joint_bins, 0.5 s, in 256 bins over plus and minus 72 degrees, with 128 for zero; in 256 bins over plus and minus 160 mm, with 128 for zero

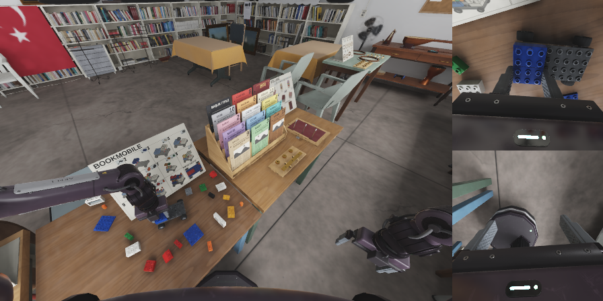R joints 64 108 -97 123 -59 -10 -39, 236 -452 103, 0 0 -100, -63 -77 0, 110. L joints 80 62 -113 109 -61 -14 -23, 380 283 50, 0 0 -100, 39 -92 0, 46. Torso joints 765. Base. Head 0 46. Camera 132 -3 718, 70 0 -72, 0 -100 0

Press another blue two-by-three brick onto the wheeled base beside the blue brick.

128 128 128 128 128 128 127 255 130 129 129 130 125 129 129 131 128 128 128 128 128 128
